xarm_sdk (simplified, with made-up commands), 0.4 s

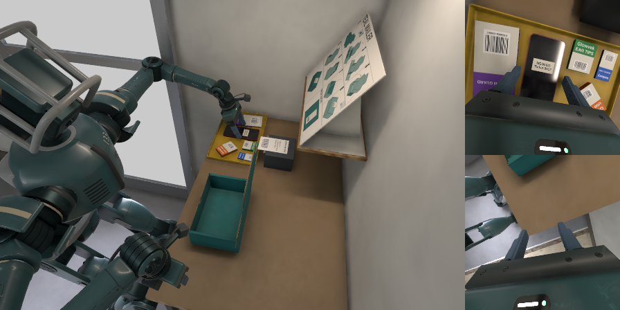R 375 -218 934, 6 20 -98, 97 -26 0, 60. L 460 474 831, 41 -4 -91, -9 -100 0, 84. Base. Camera 565 -461 1637, -10 69 -72, 99 15 0
right.set_servo_cartesian([375.1, -218.2, 933.9, 179.8, -12.0, 74.8])
right.set_gripper_position(466)
left.set_servo_cartesian([459.7, 474.2, 830.9, 179.7, -24.4, -4.9])
left.set_gripper_position(646)
base.move(0.0, 0.0, 0.0)

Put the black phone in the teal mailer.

right.set_servo_cartesian([374.7, -218.2, 933.6, 179.8, -12.0, 74.9])
left.set_servo_cartesian([464.8, 473.4, 818.3, 180.0, -24.5, -5.1])
